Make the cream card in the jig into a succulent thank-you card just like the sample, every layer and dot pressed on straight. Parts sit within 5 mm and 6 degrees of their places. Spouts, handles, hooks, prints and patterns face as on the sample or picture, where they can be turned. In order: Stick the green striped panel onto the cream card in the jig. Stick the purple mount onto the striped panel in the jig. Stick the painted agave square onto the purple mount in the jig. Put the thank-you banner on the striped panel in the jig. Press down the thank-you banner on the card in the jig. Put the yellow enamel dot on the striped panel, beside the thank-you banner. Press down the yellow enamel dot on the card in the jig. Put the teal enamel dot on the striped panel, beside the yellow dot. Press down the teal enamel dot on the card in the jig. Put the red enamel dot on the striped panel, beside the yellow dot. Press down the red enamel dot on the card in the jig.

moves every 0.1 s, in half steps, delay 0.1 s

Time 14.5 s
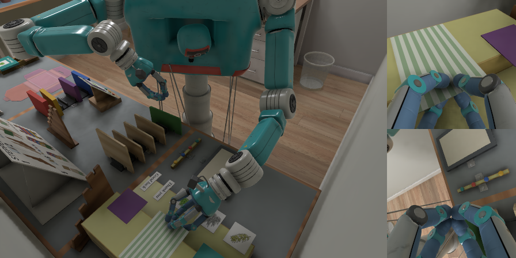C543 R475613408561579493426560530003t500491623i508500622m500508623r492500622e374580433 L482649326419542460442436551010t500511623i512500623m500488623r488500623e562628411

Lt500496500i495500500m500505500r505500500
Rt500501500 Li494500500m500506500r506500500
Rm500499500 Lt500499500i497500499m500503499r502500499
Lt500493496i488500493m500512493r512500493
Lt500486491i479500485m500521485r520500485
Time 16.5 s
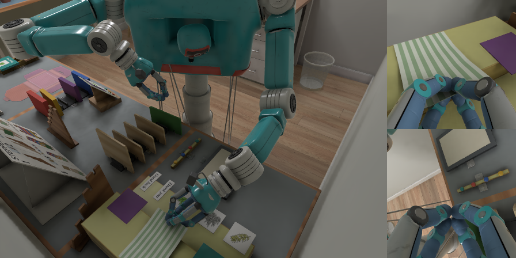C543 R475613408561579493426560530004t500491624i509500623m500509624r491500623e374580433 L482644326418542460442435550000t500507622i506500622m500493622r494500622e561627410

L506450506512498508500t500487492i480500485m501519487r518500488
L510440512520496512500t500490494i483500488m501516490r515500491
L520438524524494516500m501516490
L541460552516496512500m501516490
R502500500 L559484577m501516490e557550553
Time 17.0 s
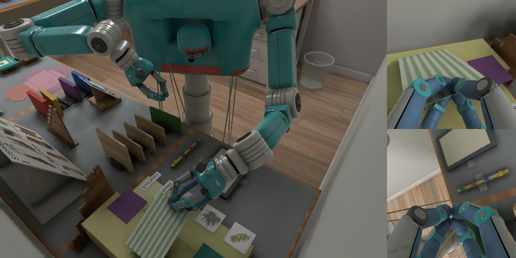C543 R475613408561579493426560530004t500491624i509500623m500509624r491500623e374580433 L485631330416539463448423538000t500507622i506500622m500493622r494500622e565627410

R512520490 L565498587t500489493i481501487m501517489r516501490e559554567
R520542478 L563504589t500487492i479501485m501519487r518501488
R528558466 L559516589t500485490i477501483m501521485r521501485
R532568460 L557526589500502500500i476501482m501523484
R534572460 L555532589i476501482m501522484
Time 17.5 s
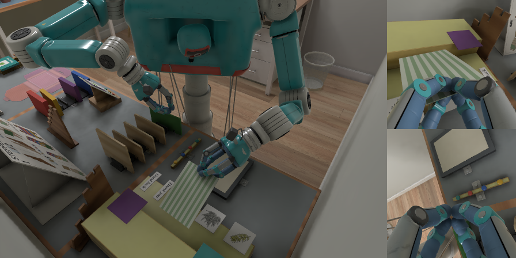C543 R481625400561579493426560530004t500491624i509500623m500509624r491500623e380588429 L504635356416539464448423537000t500507622i506500622m500493622r494500622e585642432

R534572460 L551538586i476501482m501522484r521501485e545528592
R534572458 L551540584e541524598
R534572458500502502500 L551540584t500487492i479501485m501519487r518501488e543514600
R534570458 L551542584t500490493i483501488m501516490r514501491e543504602
R532570460 L551542584i483501488m501516490r514501491e541498604
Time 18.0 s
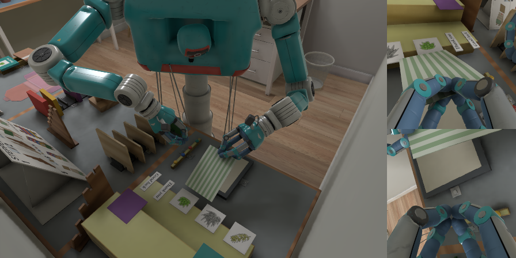C543 R491646388561579493426560530004t500491624i509500623m500509624r491500623e394599425 L519646380415539463448423537000t500507622i506500622m500493622r494500622e598647460

R528562466 L545536576i482501488m501516490r514501491e535492592
R524548472 L537528562t500489494i482501488m501516490r515501491e527488576
R514526484 L522516536i482501488m501516490r515501491
Li482501488m501516490r515501491
Li482501488m501516490r515501491
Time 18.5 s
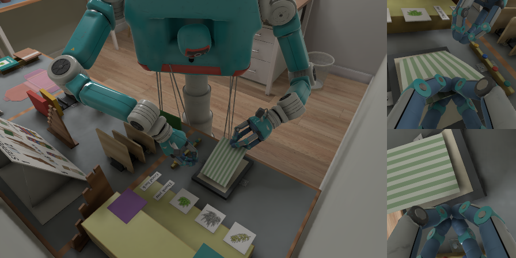C543 R496657382561579493426560530004t500491624i509500623m500509624r491500623e402605423 L527653393415539463449422537000t500507622i506500622m500493622r493500622e603645476

Li482501488m501516490r515501491
Li482501488m501516490r515501491
Li482501488m501516490r515501491
R512500492 L498506500498500498500i482501488m501516490r515501491
R532504476 L494520500496500494500i482501488m502516490r515501491
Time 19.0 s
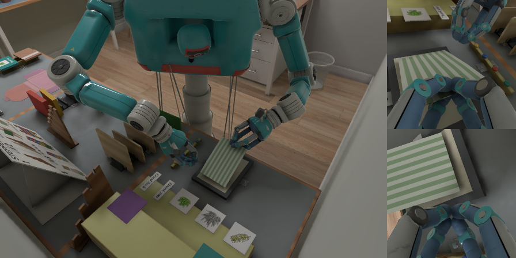C543 R496657381561579492426560531004t500491624i509500623m500509624r491500623e402605423 L527653393415539464448423537000t500507622i506500622m500493622r493500622e603645476

R548508464500498500500 L496526502496500494500i482501488m502516490r515501491
R554508461 L500524502i482501488m502516490r515501491
R548510464 L502522504i482501488m502516490r515501491
R538516474 L504522506i482501488m502516490r515501491
R526520484 L502516504i482501488m502516490r515501491
